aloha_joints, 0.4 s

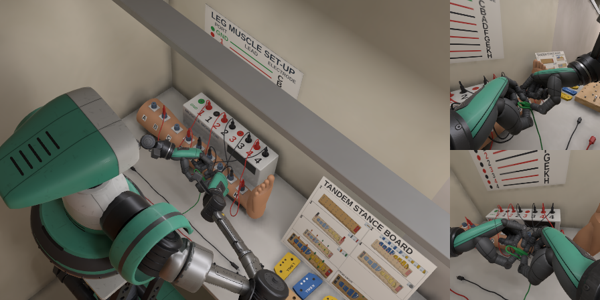R joints 49 55 -89 123 4 -33 119, 375 0 991, 0 71 -70, 100 0 0, 1, tips 17 34 106, 19 56 108, 7 44 65, -10 42 58, -22 41 52. L joints -11 13 -13 114 63 -50 -14, 379 0 999, -3 -73 -68, -87 35 -35, 7, tips 17 -30 106, 18 -59 108, 6 -43 74, -10 -40 66, -22 -39 60. Torso joints 417. Base. Camera -264 -632 2420, 44 38 -81, 71 -70 6
[-0.184, 0.226, -0.227, 1.991, 1.107, -0.868, -0.238, 0.07, 0.017, -0.030, 0.106, 0.018, -0.059, 0.108, 0.006, -0.043, 0.074, -0.010, -0.040, 0.066, -0.022, -0.039, 0.060, 0.853, 0.954, -1.558, 2.141, 0.068, -0.581, 2.079, 0.01, 0.017, 0.034, 0.106, 0.019, 0.056, 0.108, 0.007, 0.044, 0.065, -0.010, 0.042, 0.058, -0.022, 0.041, 0.052, 0.417, 0.000, 0.000, 0.000]

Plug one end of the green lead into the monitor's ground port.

[-0.184, 0.225, -0.227, 1.993, 1.104, -0.871, -0.235, 0.05, 0.017, -0.029, 0.106, 0.019, -0.053, 0.108, 0.006, -0.043, 0.074, -0.010, -0.040, 0.066, -0.022, -0.039, 0.060, 0.857, 0.955, -1.558, 2.143, 0.073, -0.583, 2.076, 0.04, 0.018, 0.031, 0.107, 0.018, 0.062, 0.107, 0.007, 0.044, 0.070, -0.010, 0.040, 0.061, -0.022, 0.041, 0.054, 0.417, 0.000, 0.000, 0.000]
